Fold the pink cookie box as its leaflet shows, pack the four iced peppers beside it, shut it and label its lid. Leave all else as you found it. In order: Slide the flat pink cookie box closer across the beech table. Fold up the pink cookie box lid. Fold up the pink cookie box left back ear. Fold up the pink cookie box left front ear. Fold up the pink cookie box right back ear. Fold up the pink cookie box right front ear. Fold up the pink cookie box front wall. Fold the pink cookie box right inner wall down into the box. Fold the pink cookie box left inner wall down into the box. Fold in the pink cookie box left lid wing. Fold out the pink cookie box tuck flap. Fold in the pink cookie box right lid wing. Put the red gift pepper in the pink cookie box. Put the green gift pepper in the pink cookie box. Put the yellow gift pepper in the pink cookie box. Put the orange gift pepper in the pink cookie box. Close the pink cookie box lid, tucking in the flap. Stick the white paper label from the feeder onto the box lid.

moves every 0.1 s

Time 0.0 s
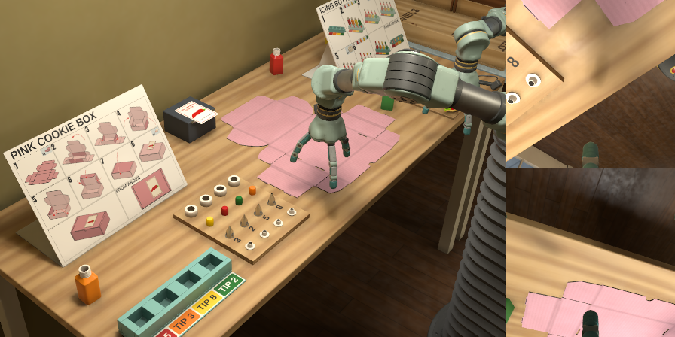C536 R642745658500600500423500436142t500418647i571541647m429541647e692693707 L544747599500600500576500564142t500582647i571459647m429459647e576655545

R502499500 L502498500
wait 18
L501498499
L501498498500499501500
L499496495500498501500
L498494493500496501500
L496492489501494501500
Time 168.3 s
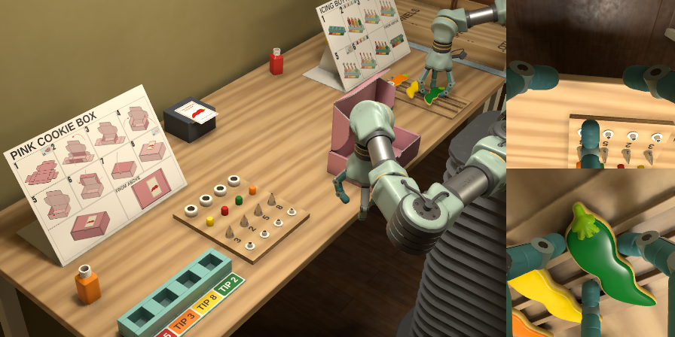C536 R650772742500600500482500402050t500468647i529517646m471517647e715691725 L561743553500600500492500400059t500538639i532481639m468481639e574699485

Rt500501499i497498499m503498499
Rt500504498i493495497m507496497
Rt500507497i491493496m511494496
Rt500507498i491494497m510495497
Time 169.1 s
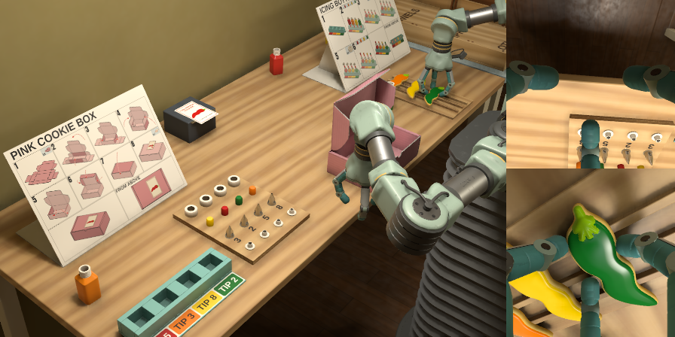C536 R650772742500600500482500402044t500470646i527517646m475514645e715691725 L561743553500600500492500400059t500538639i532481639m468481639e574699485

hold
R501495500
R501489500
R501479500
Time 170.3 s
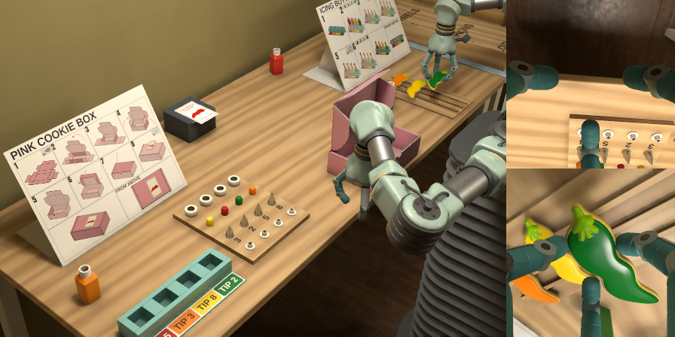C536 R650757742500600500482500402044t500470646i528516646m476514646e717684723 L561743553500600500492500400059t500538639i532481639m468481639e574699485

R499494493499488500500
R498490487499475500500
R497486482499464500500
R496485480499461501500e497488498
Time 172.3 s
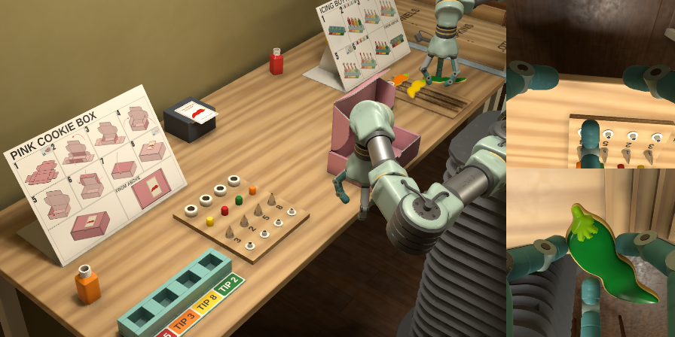C536 R642745710504600499595497531044t500470646i528516646m476514646e708670720 L561743553500600500492500400059t500538639i532481639m468481639e574699485

R495499475499460500500
R495499475499460500500
R495499475500460500500
R495499475500460500500
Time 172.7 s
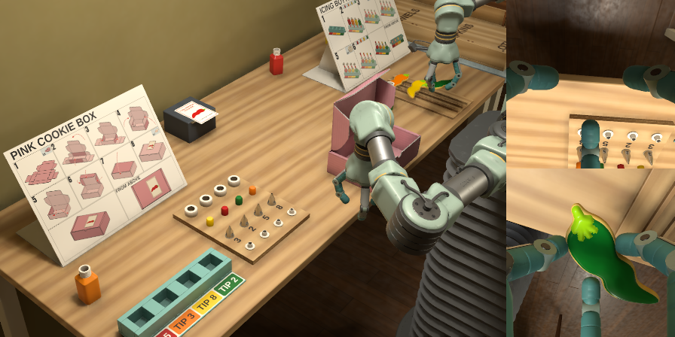C536 R640745702504600500575497566044t500470646i528516646m476514646e703668719 L561744553500600500492500400059t500538639i532481639m468481639e574699485

R495499475500460500500
R495499474500460500500e481490494
R496499475500460499500
R496498475501460500500
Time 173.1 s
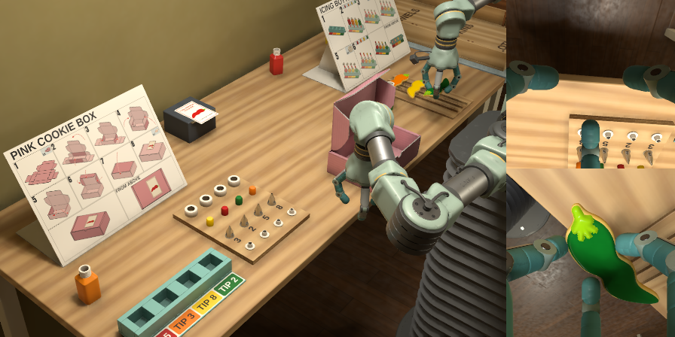C536 R638745693504600503531496595044t500470646i528516646m476514646e698665718 L561744553500600500492500400059t500538639i532481639m468481639e574699485

R496498475501460500500
R495498475501460500500
R495499475500460500500
R496499475500460499500
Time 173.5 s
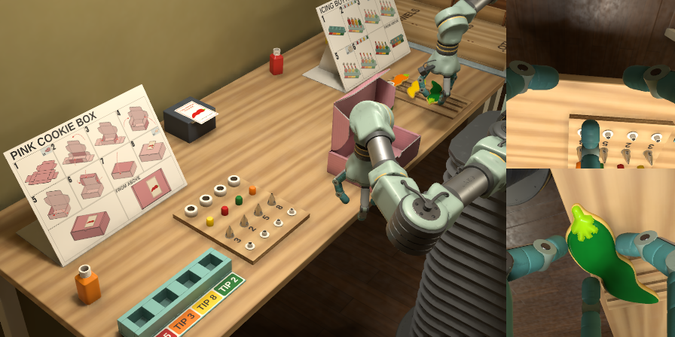C536 R636745685503600506485495599044t500470646i528516646m476514646e692662716 L561744553500600500492500400059t500538639i532481639m468481639e574699485

R496499475500460500500
R496499475501460500500
R495500475501460500500
R495501474501460500500
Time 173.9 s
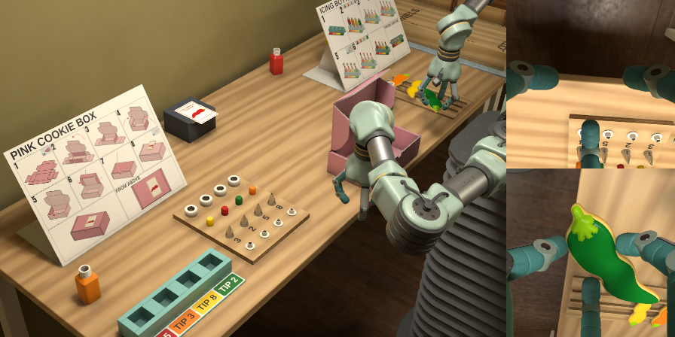C536 R634745676500600507443494582044t500470646i528516646m476514646e685660713 L561744553500600500492500400059t500538639i532481639m468481639e574699485

R495502472500460500500
R495504470500460500500e474494487
R494505468500460500500e472495487
R494506467500461500500
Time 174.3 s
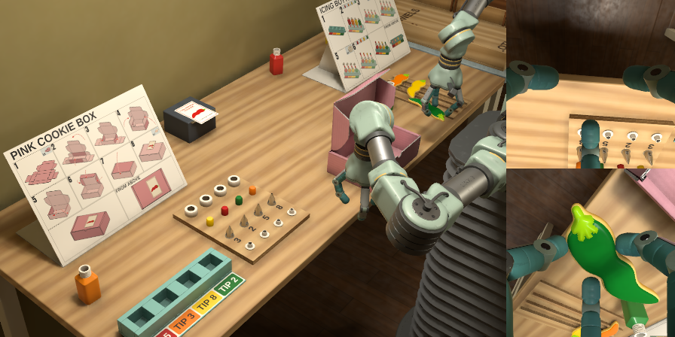C536 R632746668497600507415494552044t500470646i528516646m476514646e677658709 L561744553500600500492500400059t500538639i532481639m468481639e574699485

R492506466500462501500
R489506466500464501500
R478505462500475501500
R466505458
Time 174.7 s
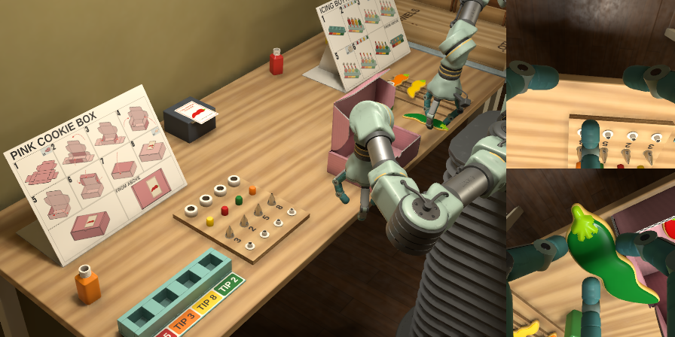C536 R629748657494600506401493512044t500470646i528516646m476514646e666658704 L561744553500600500492500400059t500538639i532481639m468481639e574699485

R455504454500495500500
R451504453
R450504454
R451505460
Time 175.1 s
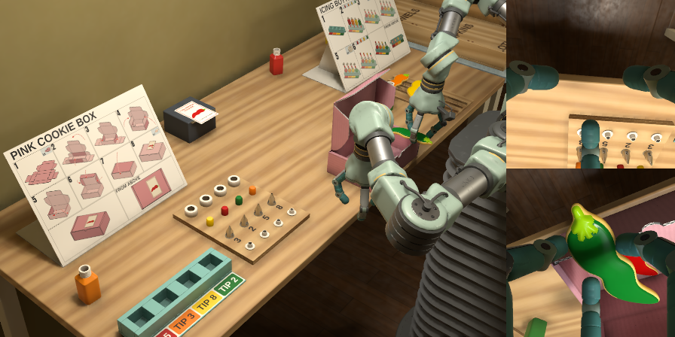C536 R612750640494600506400494504044t500470646i528516646m476514646e648661691 L560744552500600500492500400059t500538639i532481639m468481639e574699485

R450505475
R448507493
R450509509
R454512518
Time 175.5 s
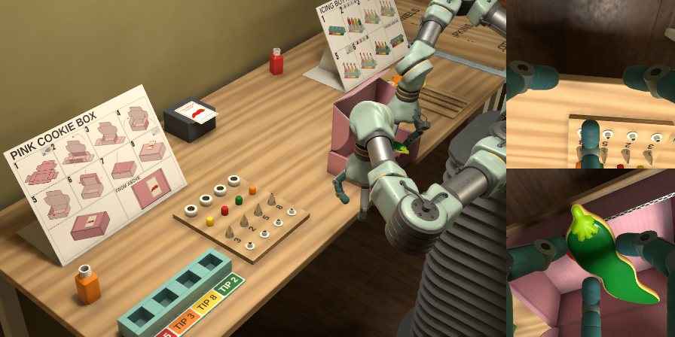C536 R596752634494600506400494504044t500470646i528516646m476514646e638665682 L561744552500600500492500400059t500538639i532481639m468481639e574699485

R465518518
R477526515
R488534509
R496539505
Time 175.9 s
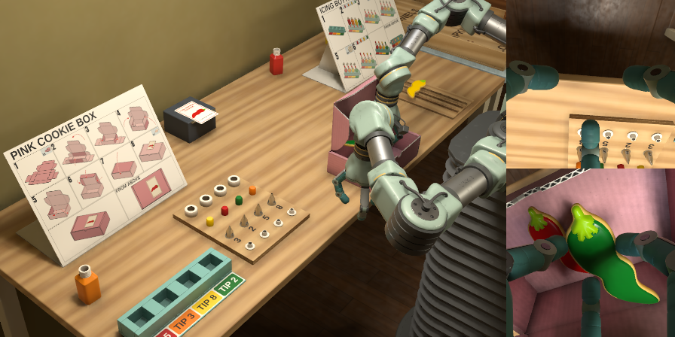C536 R584761640494600505400494504044t500470646i528516646m476514646e634673681 L561744553500600500492500400059t500538639i532481639m468481639e574699485

R500537502
R501530501
R501520500
R501512500
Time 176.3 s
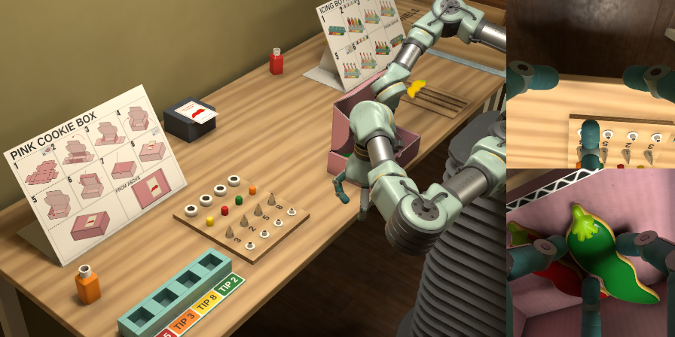C536 R584772640494600505400494504044t500470646i528515646m476514646e632680681 L561744553500600500492500400059t500538639i532481639m468481639e574699485

hold
hold
hold
R502499500
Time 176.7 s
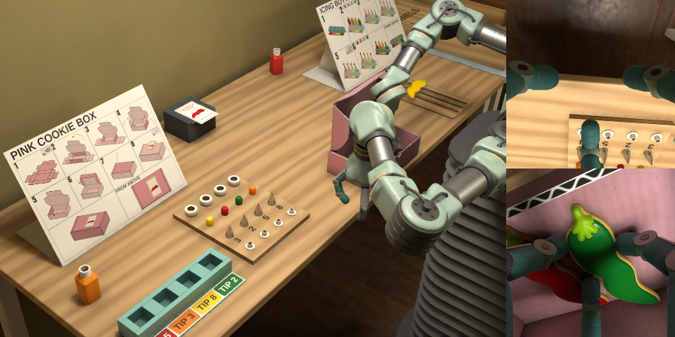C536 R584774640494600505400493504044t500470646i528515646m476514646e631682681 L561744553500600500492500400059t500538639i532481639m468481639e574699485

hold
Rt500502499i495496498m501500499
Rt500499500i499500500m501500500
Rt500498500i501501500m499501500
Rt500497500i502501500m497502500
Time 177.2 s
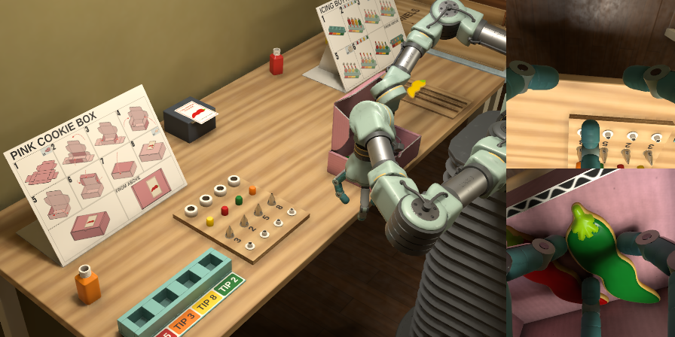C536 R584774640494600505400494504047t500469646i530517646m475515646e631682681 L561744553500600500492500400059t500538639i532481639m468481639e574699485

Rt500496500i503501500m496502500
hold
Rt500497500m498501500
Ri500500499
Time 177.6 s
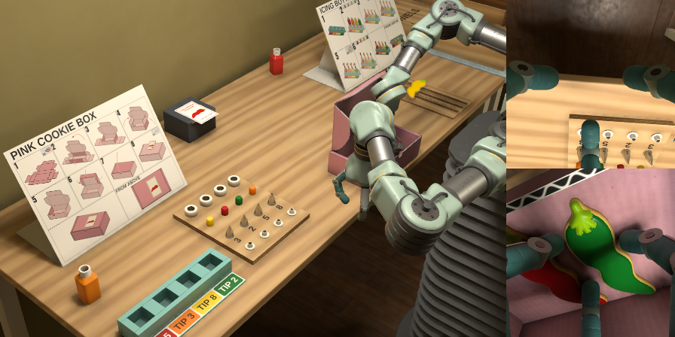C536 R584774640494600505400494504053t500466645i532517646m472517646e631682681 L561744553500600500492500400059t500538639i532481639m468481639e574699485

R501493500t500498501i499500500
R501483500t500498501
R501467500m498501500
R502452500i500501500m497502500
